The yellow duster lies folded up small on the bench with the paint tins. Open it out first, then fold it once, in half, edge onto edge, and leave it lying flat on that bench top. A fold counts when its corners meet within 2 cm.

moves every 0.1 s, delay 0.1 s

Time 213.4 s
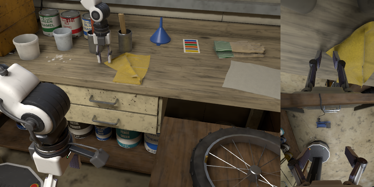C536 R459625334500600500479500402096e389535349 L457649519501600500600499501033e404536533

L499504499
L499505499
L498505500
L498499500
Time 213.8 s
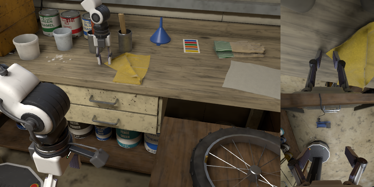C536 R459625334500600500479500402096e389535349 L457651518501600500600499501033e406537532

hold
hold
hold
L498499499
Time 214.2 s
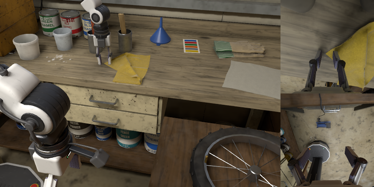C536 R459625334500600500479500402096e389535349 L457651519501600500600499501033e405537532

hold
L499499499500500500492
L500499500
L502499500501500500484
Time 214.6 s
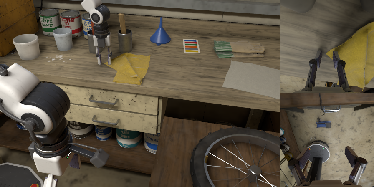C536 R459625334500600500479500402096e389535349 L457651518501600500600499501033e405537532

L503499499
L504499499
hold
hold
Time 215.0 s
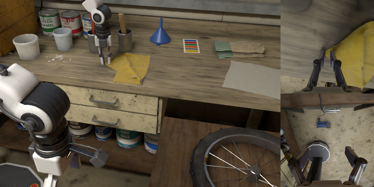C536 R459625334500600500479500402096e389535349 L459651518501600500600499501017e407538530

hold
L501499500500500500492
L503499500500500500492
L504499499503500499494
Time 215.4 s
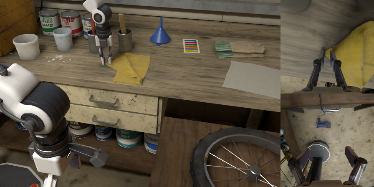C536 R459625334500600500479500402096e389535349 L459651519501600500600499501012e407538530

L504497498507500498500
L503487496510499498500
L504477495511498498495
L508469494514497497500
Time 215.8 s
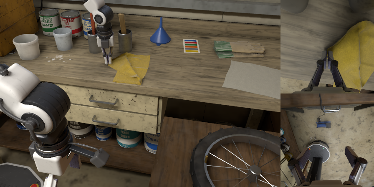C536 R459625334500600500479500402096e389535349 L462650518502600508600497501003e409536525

L513467495516497496500
L519469497516497495500
L524473500515496495500
L530478505512496494500
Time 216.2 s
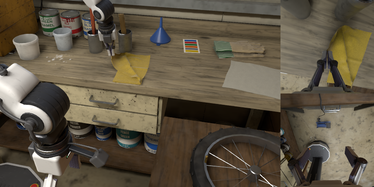C536 R459625334500600500479500402096e389535349 L466639517506596526600493504002e409529513

L533483509508496492500
L534491512505496491500
L535498515503496490500
L534506517500497490500
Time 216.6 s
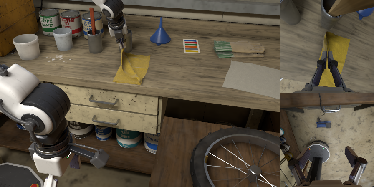C536 R459625334500600500479500402096e389535349 L480631520513590541598482509002e412531506

L533512518497497490500
L530518518496497491500
L527522517496496491500
L522525515496496491500
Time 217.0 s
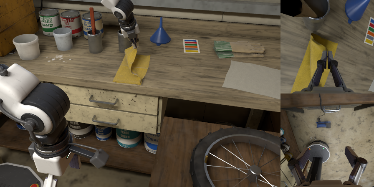C536 R459625334500600500479500402096e389535349 L494635527521589540595471514002e418540507

L518526513496496492500
L513524510496497493500
L509519508497497495500
L504511504498498497500
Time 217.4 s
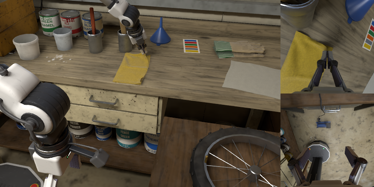C536 R459625334500600500479500402096e389535349 L503645532528589536590463521002e422552509

hold
hold
hold
hold
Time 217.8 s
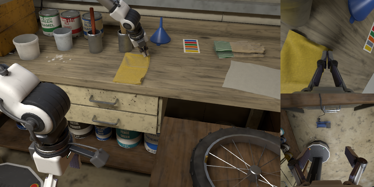C536 R459625334500600500479500402096e389535349 L504649533530589535589461524002e423554510

L502498501500500500511
L506497503500500500514
L508496504
L508497504
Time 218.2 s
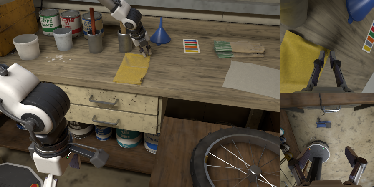C536 R459625334500600500479500402096e389535349 L506648534529589535589461524016e423556510

L507498504
L505497503
L500489497
L495481490500501500497
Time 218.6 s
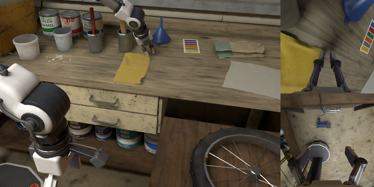C536 R459625334500600500479500402096e389535349 L509648536529589535589461524016e425560509

L489478480498504502500
L486482472496508504495
L485489467494511507500
L485495464493513508500
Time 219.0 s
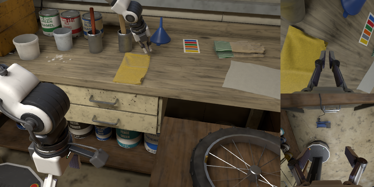C536 R459625334500600500479500402096e389535349 L506640527529591530592465518010e422551508

L485498462493514509500
L484498462492514509497
L483498462492514509500
L484497462492514509495
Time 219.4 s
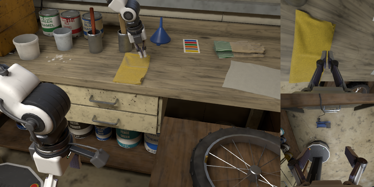C536 R459625334500600500479500402096e389535349 L501640514523596517597476505004e421546505

L484498462492514509500
L485499462492514509500
L487504460493512507500
L490509459495508505500
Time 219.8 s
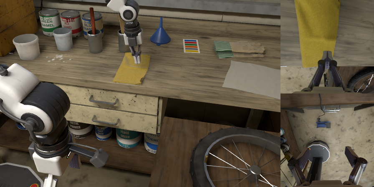C536 R459625334500600500479500402096e389535349 L495639497512599503598488486000e421543500

L493514462497504503500
L497516467
L502516477
L505514486
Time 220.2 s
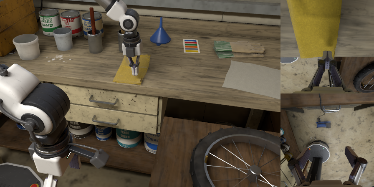C536 R459625334500600500479500402096e389535349 L494645483509600499598491481000e422546490

L509509493
L511505496
L510503498
L508503498
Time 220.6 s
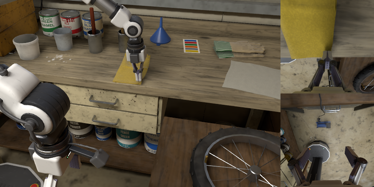C536 R459625334500600500479500402096e389535349 L498649480508600499598491481000e425552487

L504504499
L502504499
hold
L499500500
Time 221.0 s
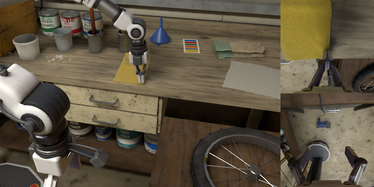C536 R459625334500600500479500402096e389535349 L500651479508600498598491481000e426557486

hold
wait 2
L497488500
L494477499500500500510
L485468494500500500508
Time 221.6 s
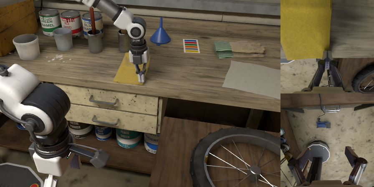C536 R459626334500600500479500402096e389535349 L500648479509600498598491481000e426556486

L474467489501501501517
L464470483501501502500
L456474479501500503520
L453477478500500504500
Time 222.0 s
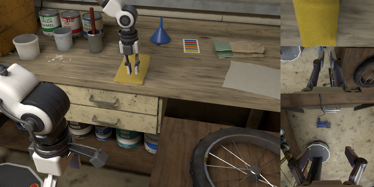C536 R459625334500600500479500402096e389535349 L489636474508600499598492480020e420541485

L452478478500501504511
L453478478500501504500
L454479479500500503507
L459481481500500503500
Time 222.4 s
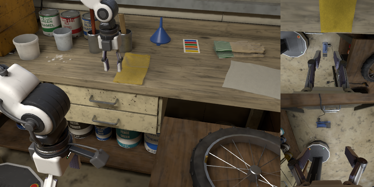C536 R459625334500600500479500402096e389535349 L471628465504600500598496479042e409525479

L465483484500500503504
L472487487500501503500
L479490491
L488495495500500502500
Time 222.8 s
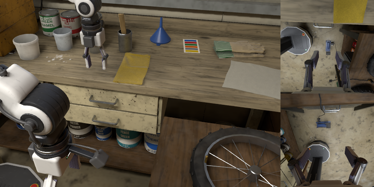C536 R459625334500600500479500402096e389535349 L458622459501600500598499478050e399515472

L495498498
hold
hold
hold
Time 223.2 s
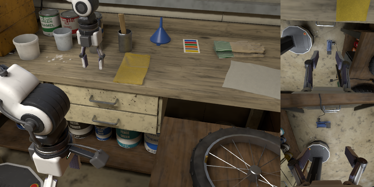C536 R459626334500600500479500402096e389535349 L456621458500600501598500479050e397514470

hold
hold
L499499501
hold
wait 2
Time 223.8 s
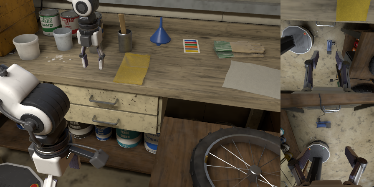C536 R459625334500600500479500402096e389535349 L456621458500600500598500479050e398514471

hold
hold
hold
hold
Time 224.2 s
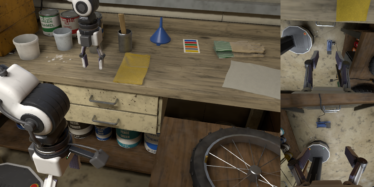C536 R459625334500600500479500402096e389535349 L456621458500600500598500479050e398514471

hold
hold
hold
hold
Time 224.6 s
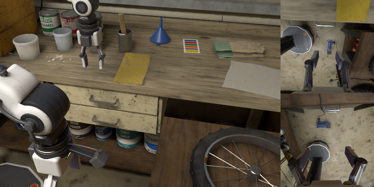C536 R459625334500600500479500402096e389535349 L456621458500600500598500479050e398514471

done
